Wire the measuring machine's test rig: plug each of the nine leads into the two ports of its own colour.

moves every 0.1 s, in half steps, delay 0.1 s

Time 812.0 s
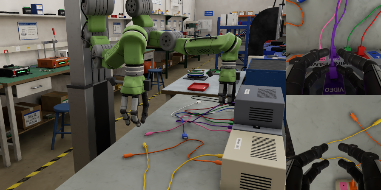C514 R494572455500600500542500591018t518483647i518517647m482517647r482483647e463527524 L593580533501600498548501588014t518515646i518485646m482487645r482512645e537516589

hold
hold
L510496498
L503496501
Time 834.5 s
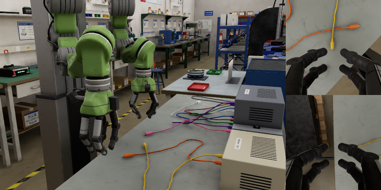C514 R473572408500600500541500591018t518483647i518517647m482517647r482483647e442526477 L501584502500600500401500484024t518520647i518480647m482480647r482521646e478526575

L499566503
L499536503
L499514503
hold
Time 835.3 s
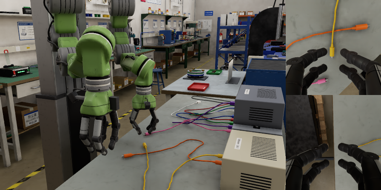C514 R473572408500600500541500591018t518483647i518517647m482517647r482483647e442526477 L501598502500600500401500485024t518520647i518480647m482480647r482521646e478531575

L503538488497500499500
L504554485
L504558485497500499500
L504552489497500499500
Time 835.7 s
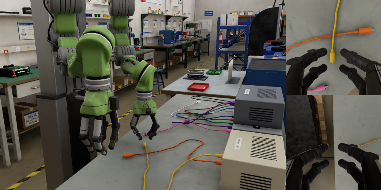C514 R473572408500600500541500591018t518483647i518517647m482517647r482483647e442526477 L502605499500600499401500485024t518520647i518480647m482480647r482521646e479533573

L502544495
L501536502
L499528503
L497516504
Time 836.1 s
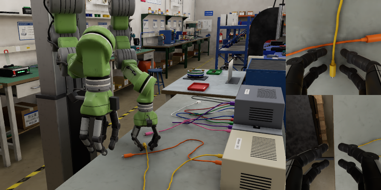C514 R473572408500600500541500591018t518483647i518517647m482517647r482483647e442526477 L503615497500600499401500485024t518520647i518480647m482480647r482521646e480536570

Li500499500
Lm500499501
Lr500501501
Lt500497500i500502500m500501501r500499501
L498510505t500495500i500505500m500504501r500497501
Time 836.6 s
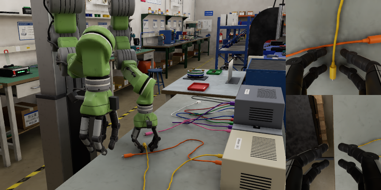C514 R473572408500600500541500591018t518483647i518517647m482517647r482483647e442526477 L503616497501600498401500485024t518520647i518480646m482480646r482520646e480536570

hold
Lt500495500i500505500r500496500
Lt500495500i500505500m500505500r500495500
Lt500495500i500505500m500505500
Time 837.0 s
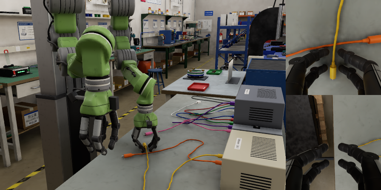C514 R473572408500600500541500591018t518483647i518517647m482517647r482483647e442526477 L503616497501600499401500485013t518514647i518485647m482482647r482518646e480536570

Lt500495500i500505500m500505500r500496500
Lt500495500i500505500r500496500
Lt500495500i500505500m500504500
Lt500495500i500505500m500504501r500496501
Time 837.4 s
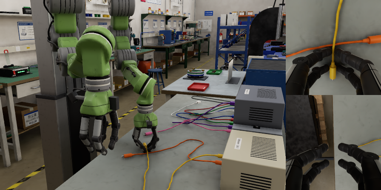C514 R473572408500600500541500591018t518483647i518517647m482517647r482483647e442526477 L503616497501600498401500485002t518509647i518490647m482485646r482514646e480536570

Lt500494500i500506500m500499501r500501501
Lt500493499i500507499m500499500r500501500
Lt500492497i500510496m500509497r500492497
Lt500480489i500528484m500527487r500473487
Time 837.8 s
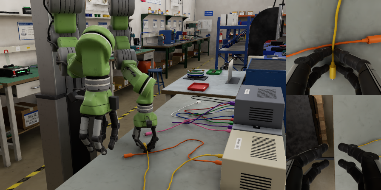C514 R473572408500600500541500591018t518483647i518517647m482517647r482483647e442526477 L502615497501600498401500485001t518507648i518490648m482485647r482514647e480536570

Lt500470480i500541471m500540475r500460475
Lt500467477i500545465m500543470r500457470
Lr500458470
Li500544467
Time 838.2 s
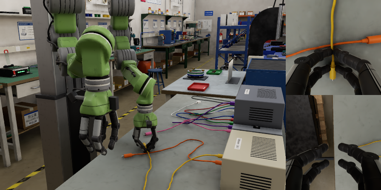C514 R473572408500600500541500591018t518483647i518517647m482517647r482483647e442526477 L502616497500600497401500485000t518506647i518492647m482488646r482511646e480536571

L501508506
L501492506
L501474506
L499448503502500499500
L498438501
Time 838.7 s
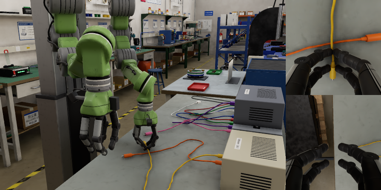C514 R473572408500600500541500591018t518483647i518517647m482517647r482483647e442526477 L503613498500600498401500485000t518506647i518492647m482488646r482511646e480536571

L498444501503500501500
L499458503
L499478503
hold
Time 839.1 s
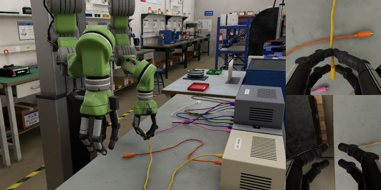C514 R473572408500600500541500591018t518483647i518517647m482517647r482483647e442526477 L502603498500600499401500485000t518504646i518494646m482488646r482511646e480532571

hold
L499498503
hold
hold
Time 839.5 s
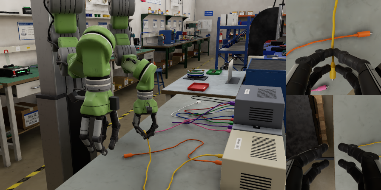C514 R473572408500600500541500591018t518483647i518517647m482517647r482483647e442526477 L502602498500600500401500485000t518505647i518494646m482488646r482511646e480532571

hold
L498478501
L498456501
L498430501
L499418503e500478500
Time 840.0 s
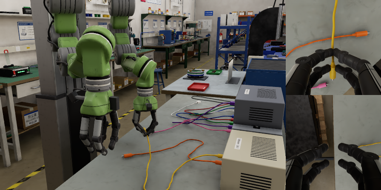C514 R473572408500600500541500591018t518483647i518517647m482517647r482483647e442526477 L502598497500600500401500485000t518505647i518494646m482488646r482511646e480530571

L499410503e502486495
L499414503e503490492
L499430503e504492489
Re500498500 L501450502503506501500e503498488
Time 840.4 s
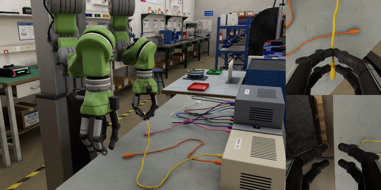C514 R473572408500600500541500591018t518483647i518517647m482517647r482483647e442526477 L502582498500600499401500485000t518505647i518494646m482489646r482511646e480527571

Re500496500 L501474502503534501500e504506489
L500490500500564500500
L499500503500582500500m500541471
L497500504500586500500
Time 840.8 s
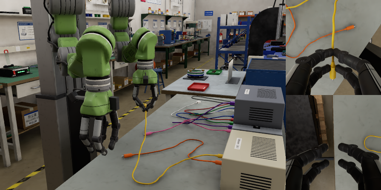C514 R473572408500600500542500591018t518483647i518517647m482517647r482483647e442526477 L503574497500600500400500508000t518505647i518494646m482489646r482511646e480527570

L499500503500586500500
L499500503500586500500
L499498503500586500500
L502498504500582500500
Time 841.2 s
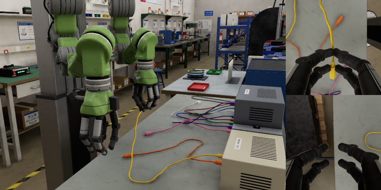C514 R473572408500600500541500591018t518483647i518517647m482517647r482483647e442526477 L503574498500600500423500564000t519505647i518494646m482489646r482511646e480530569

L520500510500562500500
L545500516500540500500
L570500522500532500500
L585498526500534500500
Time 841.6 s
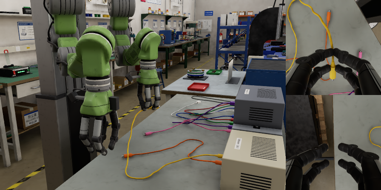C514 R473572408500600500541500591018t518483647i518517647m482517647r482483647e442526477 L507574499499600500459500591000t519505647i518494646m482489646r482511646e481532569

L590498528498536501500e522496494
L591500530500536500500e523492493
L591498530499538498500e528494489
L589500529499538498500
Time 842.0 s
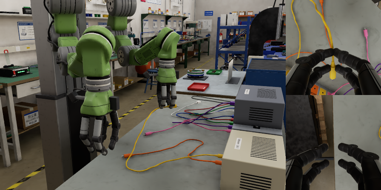C514 R473572408500600500542500591018t518483647i518517647m482517647r482483647e442525477 L523574503498600500480500598000t519505647i518495646m482489646r482511646e486532567

L590498528499538498500
L590498528500538500500e543496482
L590498528500538500500
L590500528499538498500
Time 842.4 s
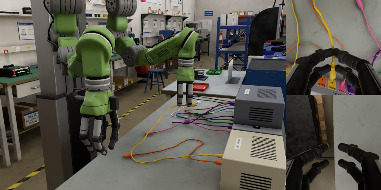C514 R473572408500600500542500591018t518483647i518517647m482517647r482483647e442525477 L544574510498600500511500599000t519505647i518495646m482489646r482511646e494531564

L590504528501538497500
L585512526501534497500
L567532515499524498500
L545554506499514498500
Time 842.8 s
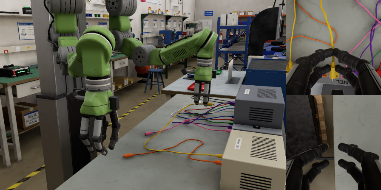C514 R473572408500600500541500591018t518483647i518517647m482517647r482483647e442525477 L563575515497600501537500593000t519504647i518494646m482489646r482511646e505531560

L526566499
L515570495
L512570492
L512570492i500540469
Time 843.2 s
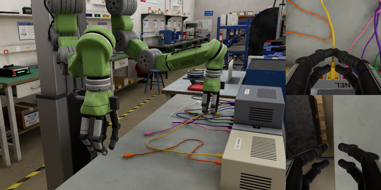C514 R473572408500600500541500591018t518483647i518517647m482517647r482483647e442525477 L570588515497600501542500591000t518504646i518495646m482489646r482511646e509536559

L514568493
L514566493
L517552490
L519534489
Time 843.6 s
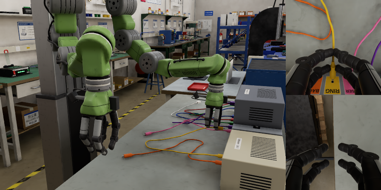C514 R473572408500600500541500591018t518483647i518517647m482517647r482483647e442525477 L573602514497600501543500591000t518504646i518495646m482489646r482511646e512539557

L513516494
L502506499499500498500
hold
L498498501
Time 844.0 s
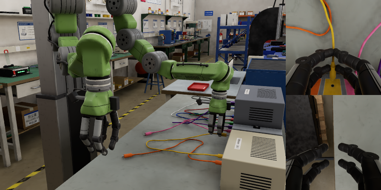C514 R473572408500600500541500591018t518483647i518517647m482517647r482483647e442525477 L576607512498600501542500591000t518504646i518495646m482489646r482511646e514538556

hold
hold
hold
hold
hold
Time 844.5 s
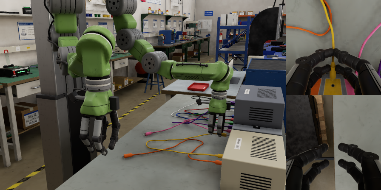C514 R473572408500600500541500591018t518483647i518517647m482517647r482483647e442525477 L576607512498600501542500591000t518504646i518495646m482489646r482511646e514538556

hold
L510498498
L521498493
L523498492
L515498495
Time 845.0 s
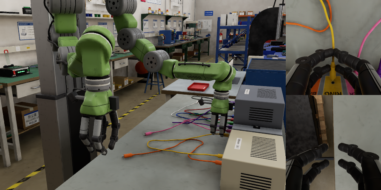C514 R473572408500600500542500591018t518483647i518517647m482517647r482483647e442525477 L579607511498600501543500591000t518504646i518495646m482489646r482511646e516537554

L512498497
L512498497
L509496496
L507496497
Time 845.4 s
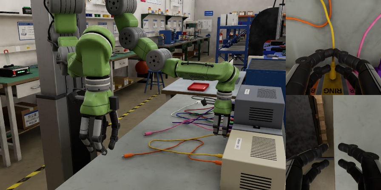C514 R473572408500600500541500591018t518483647i518517647m482517647r482483647e442525477 L581607510497600501543500590000t518504646i518495646m482488646r482511646e519535553

hold
hold
hold
hold
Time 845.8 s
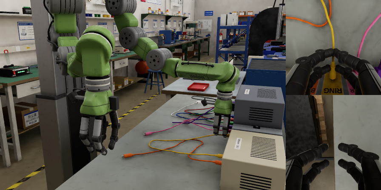C514 R473572408500600500541500591018t518483647i518517647m482517647r482483647e442525477 L581607510497600501543500590000t518504646i518495646m482489646r482511646e520535553

L507496497
L511496495
L518496492
L522494490
L522492490
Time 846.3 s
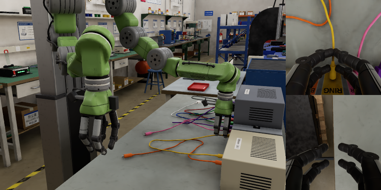C514 R473572408500600500541500591018t518483647i518517647m482517647r482483647e442525477 L582607510497600501543500590000t518504646i518495646m482489646r482511646e521534552

hold
hold
L514496496
L505496497
L498496501
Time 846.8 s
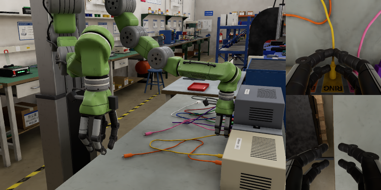C514 R473572408500600500541500591018t518483647i518517647m482517647r482483647e442525477 L582607510497600501543500590000t518504646i518495646m482488646r482511646e522533551

L496496502
hold
hold
hold
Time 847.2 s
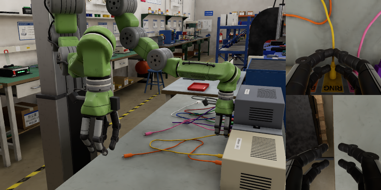C514 R474572408500600500541500591018t518483647i518517647m482517647r482483647e442525477 L582607510498600501543500591000t518504646i518495646m482489646r482511646e520534552

L500498500t500473482i500536473m500538475r500462474
Lt500489491i500518488m500521488r500479488
Lt500509499i500494499m500500499r500501499
Lt500516500i500485501m500491501r500509501
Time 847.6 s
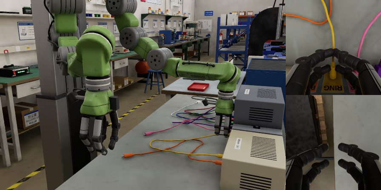C514 R473572408500600500542500591018t518483647i518517647m482517647r482483647e442525477 L582607510498600501542500591000t518505646i518495645m482488646r482511646e520534552

L501498502t500516501i500482502m500490501r500510500
L499494503t500510501i500488502m500490501r500510500
L495478504i500495501m500496500r500504500
L492454506
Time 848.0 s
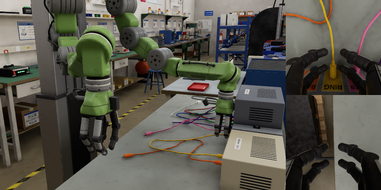C514 R473572408500600500541500591018t518483647i518517647m482517647r482483647e442525477 L582607509498600501542500591025t518521646i518480646m482480646r482520646e520534552

L492428506t500499500m500501500r500499500
L491410504m500501500
L495396503r500499500
L489394501501504502500
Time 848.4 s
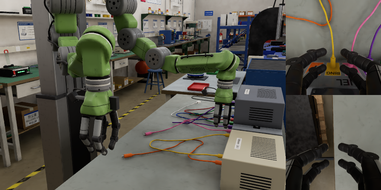C514 R473572408500600500541500591018t518483647i518517647m482517647r482483647e442525477 L581593510499600500542500591025t518521646i518479647m482479646r482521646e518533553

L466410494501514502500e489480496
L436436486501526502500
L414466481501534502500
L403488477501538502500
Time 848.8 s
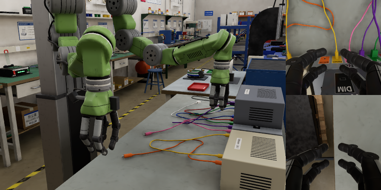C514 R473572408500600500542500591018t518483647i518517647m482517647r482483647e442525477 L577577509499600500548500588025t518520646i518479647m482479646r482521646e514529553

L400498476501540502500
L400500476501540502500
L402502475501540502500
L402502475501540502500
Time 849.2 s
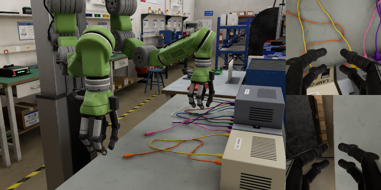C514 R473572408500600500541500591018t518483647i518517647m482517647r482483647e442525477 L555573503500600500572500570025t518520646i518479647m482479646r482521646e503532555

L400502476501540502500
L401500478500540500500
L400500476498538501500
L402500475499538503500
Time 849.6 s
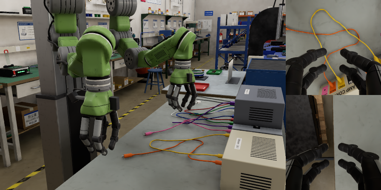C514 R473572408500600500541500591018t518483647i518517647m482517647r482483647e442525477 L535574498501600501588499547025t518520646i518479647m482479646r482521646e493534558

L403500477499540503500
L403500477501540502500
L401500478501540502500
L401500478498538501500
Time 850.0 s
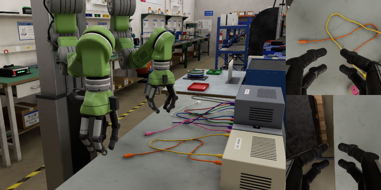C514 R473572408500600500541500591018t518483647i518517647m482517647r482483647e442525477 L515574492501600501598499521025t518520646i518479647m482479646r482521646e486534559

L403500477498538501500
L406500478499538503500
L423500481499532503500
L443500487499530503500
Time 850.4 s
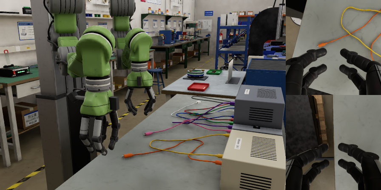C514 R473572408500600500541500591018t518483647i518517647m482517647r482483647e442525477 L496574487501600500600499493025t518520646i518479647m482479646r482521646e481535559

L469500495500552500500
L489498501500580500500
L499498503498596501500
L499498503498600501500
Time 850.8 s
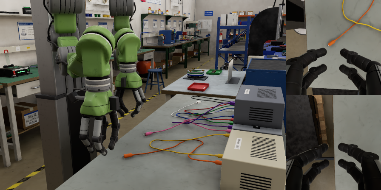C514 R473572408500600500541500591018t518483647i518517647m482517647r482483647e442525477 L488574485501600500594499465025t518520646i518479647m482479646r482521646e479536557

L499500503500600500500
L499504503500594500500
L499528503500560500500
L499556503500524500500
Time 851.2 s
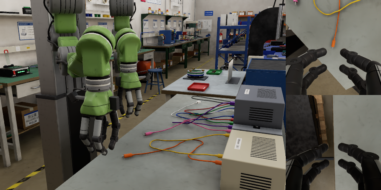C514 R473572408500600500541500591018t518483647i518517647m482517647r482483647e442525477 L488574485500600500541500409025t518520646i518479647m482479646r482521646e479539556

L499582503
L499594503
L499586503
L499566503
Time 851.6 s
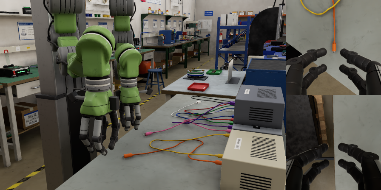C514 R473572408500600500541500591018t518483647i518517647m482517647r482483647e442525477 L488590484500600501531501405025t518520646i518479647m482479646r482521646e479547558

L499536503497500499500
hold
hold
hold
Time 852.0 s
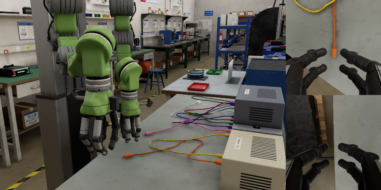C514 R473572408500600500541500591018t518483647i518517647m482517647r482483647e442525477 L488599485500600500531500405025t518520646i518479647m482479646r482521646e479550560

L506518504
L512538503499500498500
L517554503501500497500
L515556504
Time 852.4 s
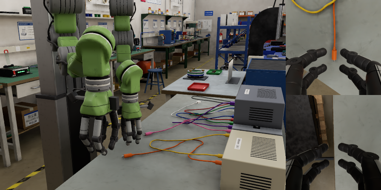C514 R473572408500600500541500591018t518483647i518517647m482517647r482483647e442525477 L489603485500600500531500405025t518520646i518479647m482479646r482521646e479551561

L511552504499498498500
L504542503
L499534503499500498500
L499528503
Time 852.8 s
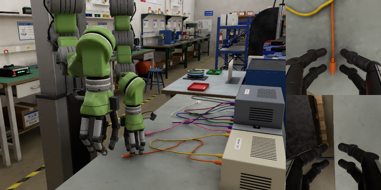C514 R473572408500600500541500591018t518483647i518517647m482517647r482483647e442525477 L492613485501600501531500405025t518520646i518479647m482479646r482521646e479552561

L499516503
L500510504
Lr500501501
Lm500501501
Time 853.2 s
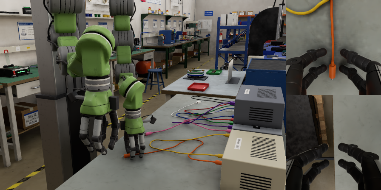C514 R473572408500600500541500591018t518483647i518517647m482517647r482483647e442525477 L492616485502600500531500405025t518520646i518479646m482479646r482520646e480552561

Lt500498500i500502500r500499501
Lt500496501i500504501m500503501r500497501
hold
Lt500496500i500504500r500496500
Lt500494500i500505500m500505500r500495500
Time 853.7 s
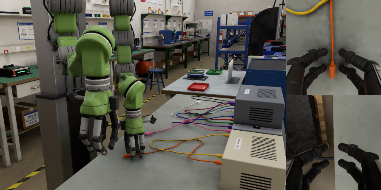C514 R473572408500600500541500591018t518483647i518517647m482517647r482483647e442525477 L492616485501600500531500405019t518517647i518481647m482480646r482518647e480552561

Lt500494500i500506500r500495500
Lt500495500i500505500r500496500
Lt500495500i500505500m500504500r500496500
Lt500495500i500505500m500504500r500496500
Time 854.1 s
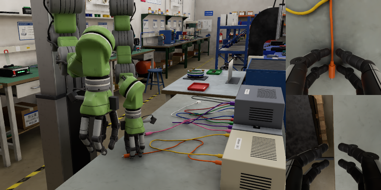C514 R473572408500600500541500591018t518483647i518517647m482517647r482483647e442525477 L492616484501600500531500405008t518511647i518487647m482483646r482514646e480552561

Lt500495500i500505500r500496500
Lt500495500i500505500m500504501r500496501
Lt500494500i500505500m500499500r500501500
Lt500494499i500506499
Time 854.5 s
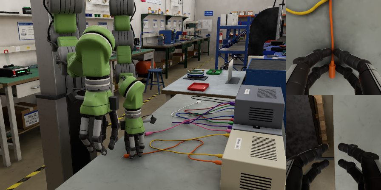C514 R473572408500600500541500591018t518483647i518517647m482517647r482483647e442525477 L492616484502600500531499405000t518506647i518490647m482484647r482512647e479552561

Lt500496499i500507499
Lt500487493i500519491m500518493r500482492
Lt500476485i500534479m500533483r500466481
Lt500467477i500544466m500543472r500457470
